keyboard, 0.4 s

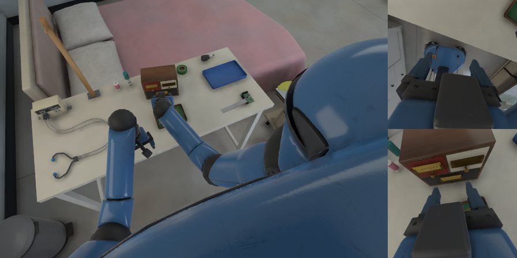R -152 765 616, -15 61 78, 98 0 19, 64. L -210 721 310, 0 100 0, 83 0 56, 94. Camera 836, 0 87 50, 100 0 0

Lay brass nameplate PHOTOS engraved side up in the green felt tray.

R> a6 f19 w26 e1
